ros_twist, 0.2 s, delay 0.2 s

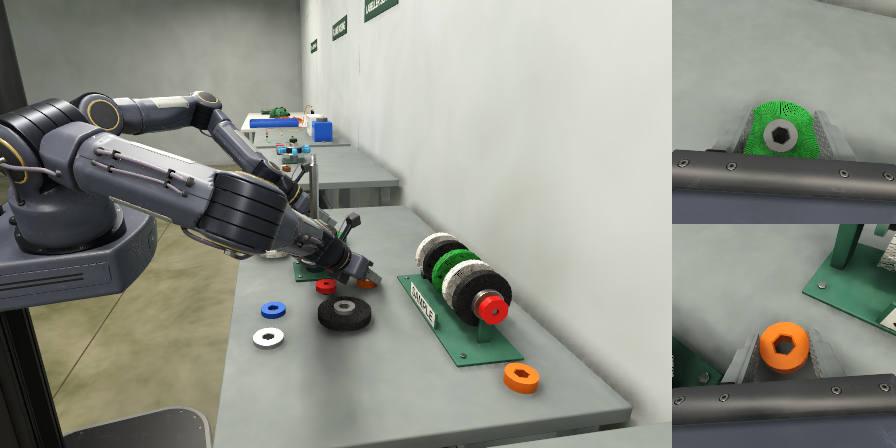R 631 -109 26, 71 34 -62, 43 -90 0, 49. L 634 174 81, 78 -3 -62, -3 -100 1, 62. Base. Camera 247 -937 467, 33 89 -32, 94 -35 0

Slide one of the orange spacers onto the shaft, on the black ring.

right_twist: {linear: {x: -0.026, y: 0.029, z: 0.235}, angular: {x: 0.00, y: 0.00, z: 0.00}}
right_gripper: {position: 0.040}
left_twist: {linear: {x: 0.000, y: 0.000, z: 0.000}, angular: {x: 0.00, y: 0.00, z: 0.00}}
left_gripper: {position: 0.062}
cmd_vel: {linear: {x: 0.000, y: 0.000}, angular: {z: 0.00}}
